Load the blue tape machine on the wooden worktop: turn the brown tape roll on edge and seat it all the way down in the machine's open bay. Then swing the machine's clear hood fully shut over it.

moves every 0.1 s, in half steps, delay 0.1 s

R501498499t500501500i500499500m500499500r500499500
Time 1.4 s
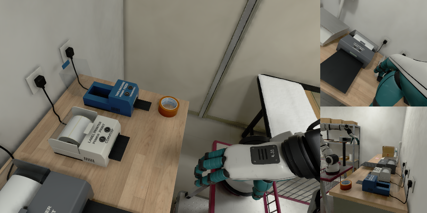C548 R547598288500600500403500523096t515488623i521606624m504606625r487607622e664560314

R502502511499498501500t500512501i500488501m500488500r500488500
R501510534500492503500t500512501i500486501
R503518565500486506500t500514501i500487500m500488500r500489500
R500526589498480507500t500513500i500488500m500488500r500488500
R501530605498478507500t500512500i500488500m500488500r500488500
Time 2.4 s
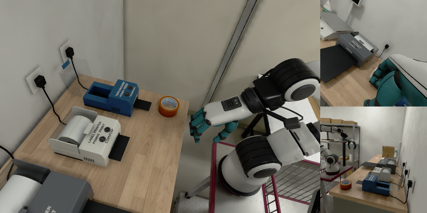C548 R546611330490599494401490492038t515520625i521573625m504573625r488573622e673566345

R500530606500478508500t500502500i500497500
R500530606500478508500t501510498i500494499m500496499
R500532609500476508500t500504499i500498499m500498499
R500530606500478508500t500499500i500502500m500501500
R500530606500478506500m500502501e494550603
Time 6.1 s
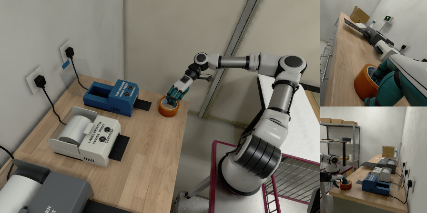C548 R543678421476594475436466431034t515523624i521571625m504572626r488572622e655613421

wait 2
R500496497
hold
Rt500505500i500496500m500494499r500495500
hold
Ri500496500m500495500r500494500
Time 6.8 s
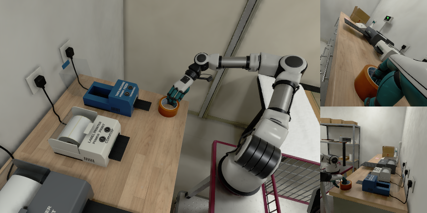C548 R543678421476594475436466431029t515525624i521569625m504569625r488569622e656613421

Rt500504500i500496500m500496500r500494500
Ri500496500m500496500r500494500
Rt500503500i500496500m500495500r500494500
Rt500503500i500496500m500495500r500500499
Rt500499500i500496500m500495500
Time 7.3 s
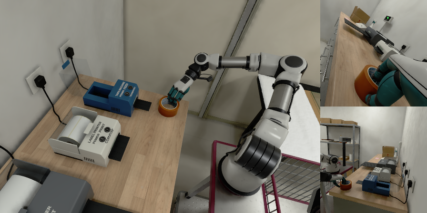C548 R543678421476594475436466431018t515530624i521563625m504561625r487561622e656613421

Ri500495500m500495500
Ri500500499m500495500
Ri500501500m500495500
Rm500495500r500501501
Rt500508498i500496499m500499499
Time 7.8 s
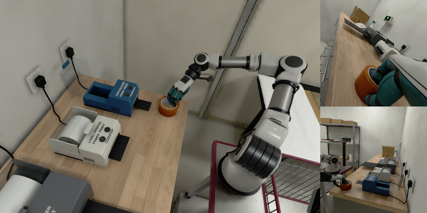C548 R543678421476594475436466431015t515528624i521562625m504554626r488563621e656613421

Rt502523493i499488496m500495497r500498499
Rt504535485i499481492m501491494r500495498
Rt504535483i499480491m501488493r500495498
R500494497t503529488i499482493m501488494r500497499
R500482497501498499500t502528488
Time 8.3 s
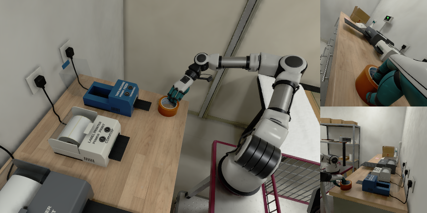C548 R543678421477594475436466431008t516534623i520559625m504554625r487561620e656613421

R497464497506498497500i501481493
R493434495512498495500
R487410495516496494500t500525489i500484493m500490494
R480396494519494491500t501529487i498483493m500489494
R472394493522494488500t501533484i498481491m500488493
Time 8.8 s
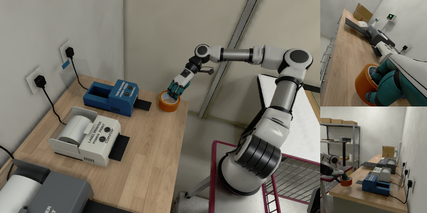C548 R541663421481597484437475426008t517533624i521558625m504554625r487561620e651597416

R461396493526494487500t502535483i499480491e439400463
R452402492530492486500
R445412491532492484500t502533484i503480491r501498500
R440424490532492484500
R435438492532492484500
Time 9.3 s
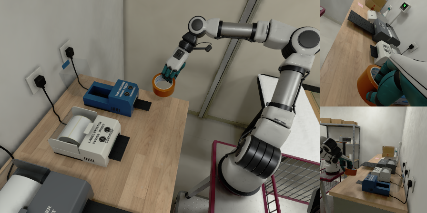C548 R529638420496599509441505420007t516534623i518558625m503554625r488560620e631573406

R432448491532492484500m502487493r500497499
R430458491532492484500
R428466493532492484500
R424472491533490483500
R424478491535490484500
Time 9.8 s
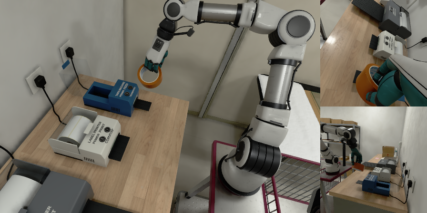C548 R511627420509592537450537421008t516533624i520558625m502554625r488560620e605562398

R421482488535492484500
R420486489533492486500
R421488491533492486500
R422492492533492483500t500533484
R421492491533490483500e393518476
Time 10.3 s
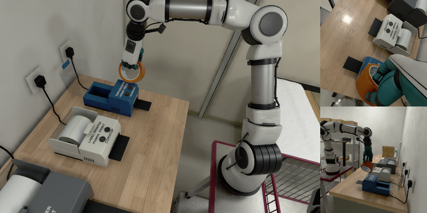C548 R489622420518574564464566434008t516533624i520558625m502554625r488560620e578562393

R422494492533490483500
R421496494535490484500
R424500494533492486500
R425512493532492484500e403552486
R428526493533490483500e407560488
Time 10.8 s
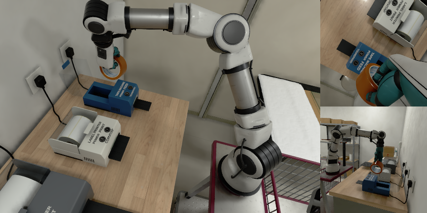C548 R468621419521549584480587455008t516533624i520558625m502554625r488560620e552571387

R442546496530492486500e421558491
R454560494526492487500e435560500
R469578496520494490500e450556508
R485584498514496495500e467550517
R494568497509498498500e481544523
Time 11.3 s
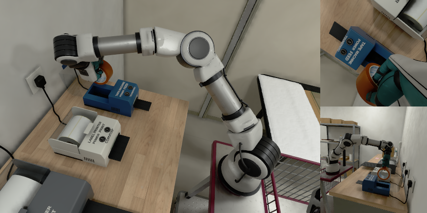C548 R455636419521526594493597475008t516533624i520558625m502554625r488560620e536586388

R500540497504498499500e489530518
R502516496t499533484i500481491r500496499
hold
hold
Ri498484493r500495498
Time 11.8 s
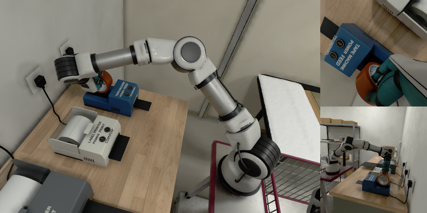C548 R454645419520523595495597478008t515532624i523556624m502554625r488560621e535590390

hold
hold
R501494499
R501492499
hold
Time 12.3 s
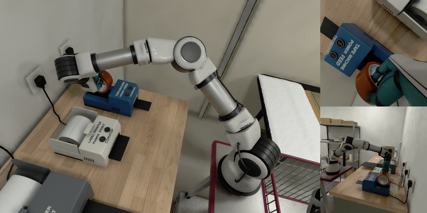C548 R454645419520523595495597478008t515532624i522556624m502553625r488560620e535590390

hold
hold
R502510490506500497500
R504522483513500496500
R505528485
R506530492
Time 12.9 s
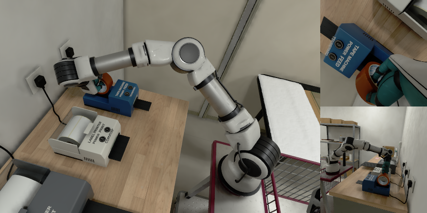C548 R455648417520517596496598483008t515532624i522556624m502553625r488560620e533591389

R507532499
R506530497
R503526497
R502522496
R502514496
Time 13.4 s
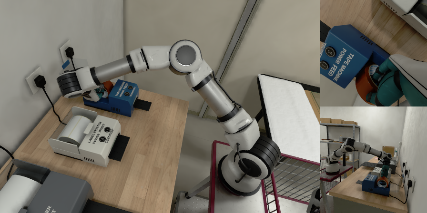C548 R455657417520517596496599483008t515532624i522556624m502553625r488560620e532594391

R501508499
R501506499
R501504499
hold
hold
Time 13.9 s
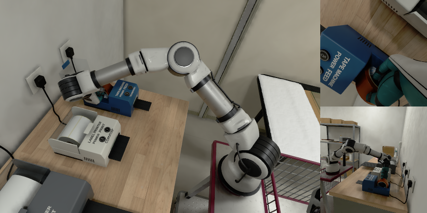C548 R455660417520517596496598483008t515532624i522556624m503553625r488560620e532595391

hold
Rt499519494i498492497m501494497r500497499
Rt500499500i500499500m500499500r500499500
Rt500498500i501502500m500502500r500502500
Rt500497500i501504500m500504500r500505500
Rt500495499i500508500m500510500r500506500
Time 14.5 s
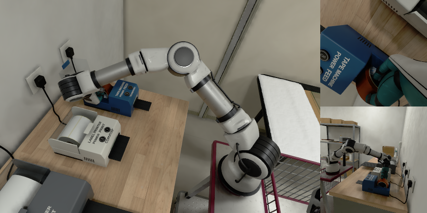C548 R455660417520517596496598483013t515529624i522558624m502555625r488561620e532595391

Rt500496500i500509501m500511500r500509501
Rt500499500i499506501m501508500r500506501
Rt500502500i499501500r500500501
R500498489497500500500t500502500i499499500
R497496473490500501500m501503501
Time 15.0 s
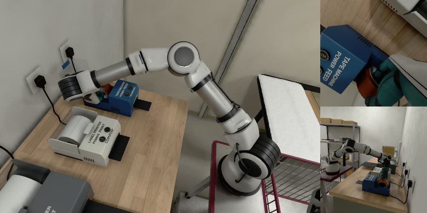C548 R455659417520518596496598483024t515527624i522567625m503564625r488568622e532595391

R492494459483500505500m501503501
R489488453476502509500
R489478461475506515500m500499500
R488466481479514519500
R487458495481520523500
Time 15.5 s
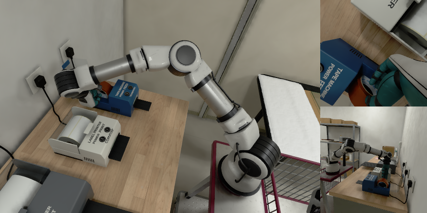C548 R453657407521536591487593466024t515527624i521566625m504566625r488567622e533594392

R490456504482520525500
R491454505483522526500
R490454504483522526500
R488456505483522526500
R487456507485522528500
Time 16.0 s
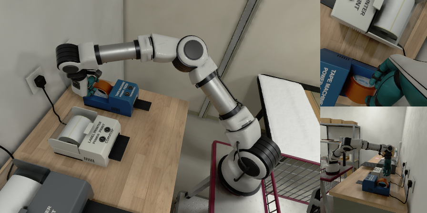C548 R449647408527557578459580456024t515527624i521566625m504566625r488567622e539591395

R487458507485522528500
R486462508483522526500
R484468509485522525500
R483472511485522525500
R483472511483522526500
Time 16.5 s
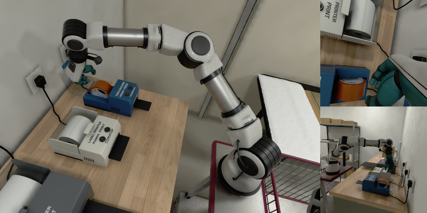C548 R445638410526574563432560458024t515527624i521566625m504566625r488567622e543589398

R480476513482522528500
R477478513485522528500
R477482516485522528500
R477484513483520526500
R477486516483522526500
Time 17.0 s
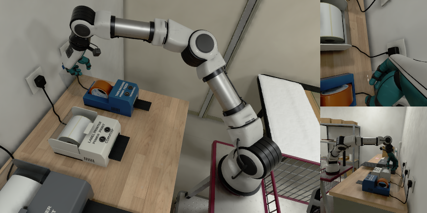C548 R438634414517588545412534466024t515527624i521566625m504566625r488567622e547590403

R474490516483522526500
R472492517485522528500
R472494517485522528500
R472494517485520528500
R472496517483520526500
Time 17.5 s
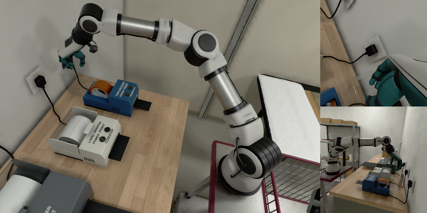C548 R430632418502596529402507483024t515527624i521566625m504566625r488567622e550592407

R472496517483522526500
R470496517483522529500
R471496519485522528500
R474500519483522526500
R475506515485520525500
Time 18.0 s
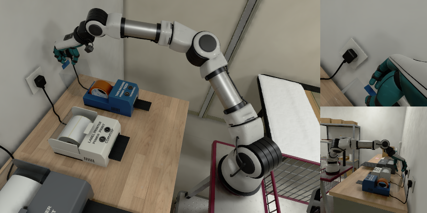C548 R421632423483597515402482504024t515527624i521566625m504566625r488567622e552595410

R481520512486518523500
R490538507489516518500
R499546501492512512500e507494502
R503540497495506510500e506494500
R504526499
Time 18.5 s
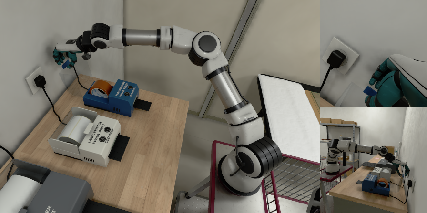C548 R417641426468595508408467520024t515527624i521566625m504566625r488567622e555594412

R504510499
hold
hold
hold
R510492496499502499500
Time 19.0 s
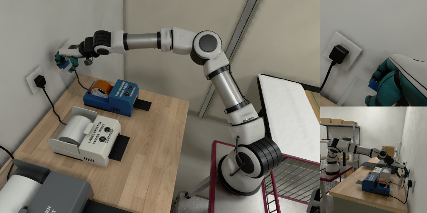C548 R417644426467594508408466521024t515527624i521566625m504566625r488567622e555594412

R519484494499502496500
R534470490498500491500
R552460485496500487500
R569456483497500481500
R577460478495500477500
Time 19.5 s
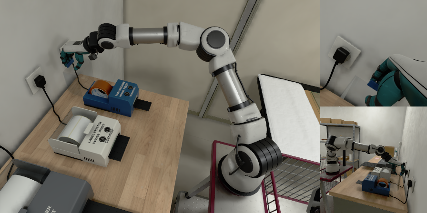C548 R428637423476597506406476522024t515527624i521566625m504566626r487567622e563588412

R585468477494500476500
R589480478494500476500
R590496477494500476500
R589508475494500476500
R586524478494500476500m500499499
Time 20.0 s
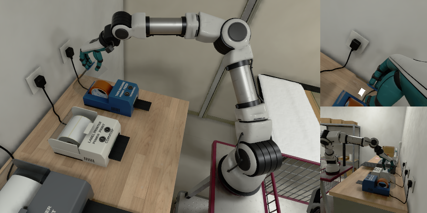C548 R452635417498600500403498523024t515527624i521566625m504566626r488567622e577579411

R577534481494500476500
R569542483495500477500
R552540485497500481500
R536532489496500484500
R521520494
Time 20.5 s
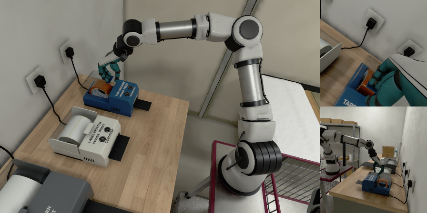C548 R469645414516599496404516523024t515527624i521566625m504565625r488567622e583577411

R514514495497500494500
R510510496499500496500
R507506496
R504502496500500497500
R504502496
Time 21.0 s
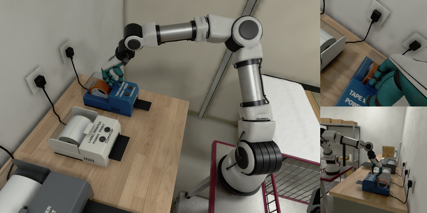C548 R471648413519598495405520523024t515527624i521566625m504565625r488567622e583577411

hold
R504500499
R504500499
R506502497
hold
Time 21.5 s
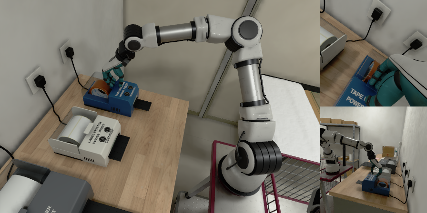C548 R472649413520598495405520523024t515527624i521566625m504565625r488567622e583577412

hold
hold
R502476496t500487500i500515500m500514500r500511500
R504452496t500475500i499530499m500521501r500520500
R519426494t500466500i499535499m500528502r500532500
R534416490t500473499i500522500m500528500
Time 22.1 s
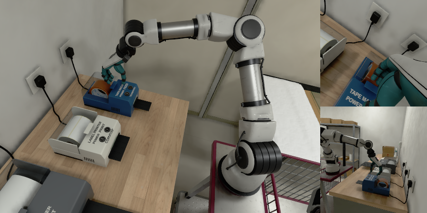C548 R473641412520598495405520523072t515503625i521595625m504587626r487588623e585575410

R552414485t500484498m500520499r500515499
R560430483i500503499r500509499
R553448487
R537466490i500504499
R516484494
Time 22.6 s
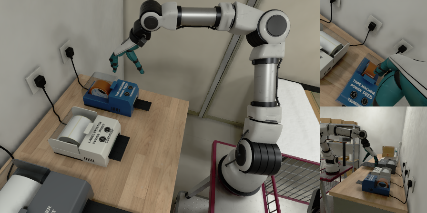C548 R486625410520598496405520523096t515488623i521603625m504606625r487606622e598567404

R506492495
hold
hold
hold
hold
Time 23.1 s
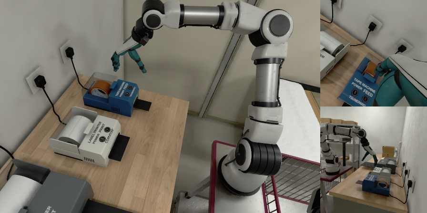C548 R486625409520598495405520523096t515487623i521606624m504606625r487606621e599566403

R501496499
hold
hold
hold
hold
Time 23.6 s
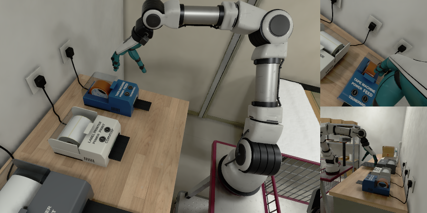C548 R486625409520598495405520523096t515487623i521606624m504606625r487606621e599566404

done
